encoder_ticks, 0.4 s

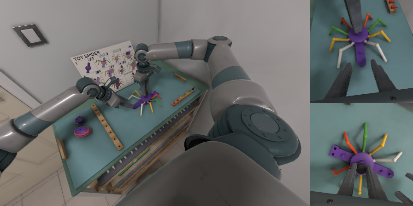R joints 88 57 -92 111 -93 86 -144, 559 -332 886, 0 0 -100, -31 95 0, 25. L joints 72 9 -80 97 74 -64 -2, 551 -202 878, 3 -57 -82, -100 -6 0, 50. Torso joints 663. Base. Head -39 49. Camera 116 -51 1385, 51 -41 -76, -63 -78 0
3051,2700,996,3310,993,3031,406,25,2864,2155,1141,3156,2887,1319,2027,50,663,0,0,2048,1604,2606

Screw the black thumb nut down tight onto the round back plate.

3052,2697,997,3312,994,3032,410,0,2864,2159,1141,3160,2887,1319,2027,50,663,0,0,2048,1605,2606
